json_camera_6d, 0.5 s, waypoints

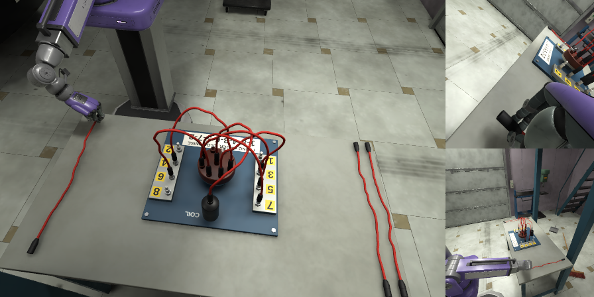R -498 -120 1027, -8 57 82, 99 15 -1, 9, tips 16 36 121, 23 61 123, 7 58 123, -8 28 66, -16 31 56. Base. Camera 823, 2 -57 -82
{"arm": {"position": [-0.498, -0.120, 1.027], "rotation": [0.130, -0.808, 0.575, 0.988, 0.154, -0.006], "gripper": 0.009, "thumb": [0.016, 0.036, 0.121], "index": [0.023, 0.061, 0.123], "middle": [0.007, 0.058, 0.123], "ring": [-0.008, 0.028, 0.066], "little": [-0.016, 0.031, 0.056]}, "base": [0.000, 0.000, 0.000]}

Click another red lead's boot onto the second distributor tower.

{"arm": {"position": [-0.378, -0.133, 0.987], "rotation": [0.211, -0.758, 0.617, 0.976, 0.200, -0.089], "gripper": 0.000, "thumb": [0.020, 0.070, 0.104], "index": [0.020, 0.043, 0.117], "middle": [0.005, 0.041, 0.114], "ring": [-0.008, 0.029, 0.063], "little": [-0.016, 0.031, 0.057]}, "base": [0.000, 0.000, 0.000]}
